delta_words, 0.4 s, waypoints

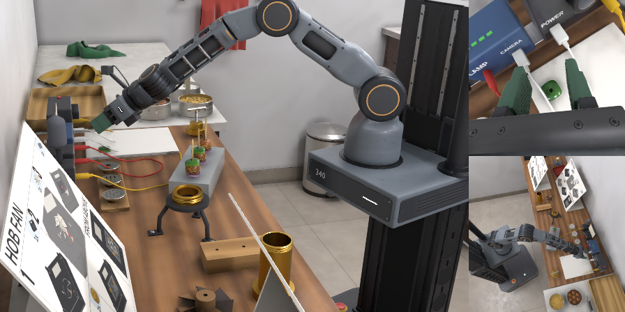R -328 491 1383, -78 61 9, 14 4 99, 44. Base. Camera 576, 1 38 92, 100 -3 0

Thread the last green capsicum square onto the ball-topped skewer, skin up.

R right 1 away 4 cw 19 tipright 7
